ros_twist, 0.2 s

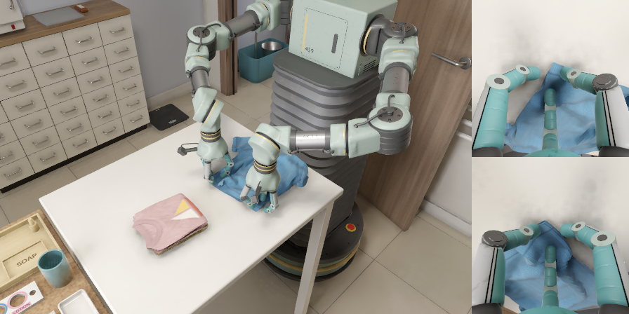R 562 -8 856, 0 5 -100, -87 -50 -2, 32, tips 0 -24 146, 21 12 146, -20 12 146. L 539 173 856, 0 -5 -100, 86 -50 2, 31, tips 0 24 147, 20 -12 147, -20 -12 146. Base. Camera 1070 662 1642, -51 -57 -65, -74 67 0

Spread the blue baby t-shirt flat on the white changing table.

right_twist: {linear: {x: 0.000, y: 0.000, z: 0.000}, angular: {x: 0.00, y: 0.00, z: 0.00}}
right_gripper: {position: 0.024}
right_thumb: {thumb_x: 0.000, thumb_y: 0.022, thumb_z: -0.003}
right_index: {index_x: -0.020, index_y: -0.011, index_z: -0.003}
right_middle: {middle_x: 0.022, middle_y: -0.012, middle_z: -0.004}
left_twist: {linear: {x: 0.000, y: 0.003, z: -0.005}, angular: {x: 0.00, y: 0.00, z: 0.00}}
left_gripper: {position: 0.022}
left_thumb: {thumb_x: 0.000, thumb_y: -0.025, thumb_z: -0.002}
left_index: {index_x: -0.026, index_y: 0.016, index_z: -0.001}
left_middle: {middle_x: 0.021, middle_y: 0.011, middle_z: -0.004}
cmd_vel: {linear: {x: 0.000, y: 0.000}, angular: {z: 0.00}}
